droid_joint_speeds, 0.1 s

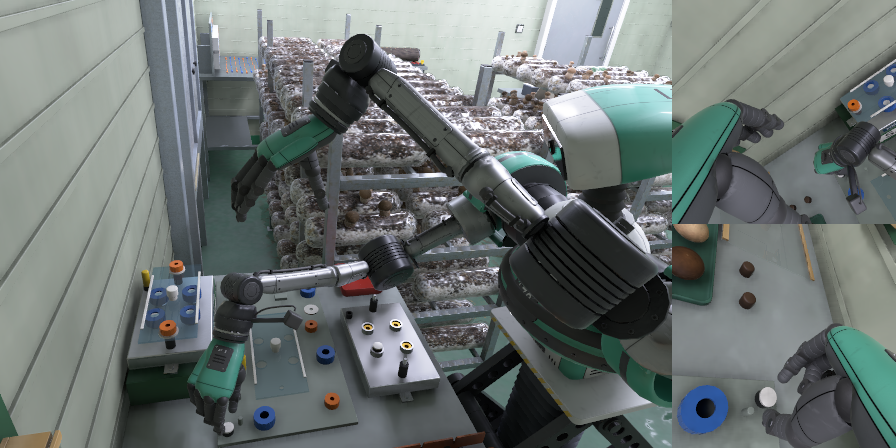R joints 60 4 -30 56 51 -74 -40, 632 -9 46, 1 1 -100, 46 89 2, 17, tips 15 25 124, 15 69 126, 6 44 74, -10 40 66, -21 39 60. L joints 127 8 -83 68 -97 94 -120, 532 -50 428, -1 0 -100, -100 0 1, 96, tips 15 12 123, 21 -106 124, 4 -106 125, -13 -107 122, -28 -104 102. Torso joints 268. Base. Camera 604 525 720, -22 -85 -48, -97 22 6

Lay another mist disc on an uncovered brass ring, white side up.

[0.00, -0.05, -0.01, -0.15, 0.06, 0.05, -0.21, 0.83, 0.000, 0.000, 0.000, 0.000, 0.000, 0.000, 0.000, 0.000, 0.000, 0.000, 0.000, 0.000, 0.000, 0.000, 0.000, 0.00, 0.01, 0.00, 0.01, 0.00, 0.00, 0.00, 0.00, 0.000, 0.000, 0.000, 0.000, 0.000, 0.000, 0.000, 0.000, 0.000, 0.000, 0.000, 0.000, 0.000, 0.000, 0.000, 0.000, 0.000, 0.000, 0.00]
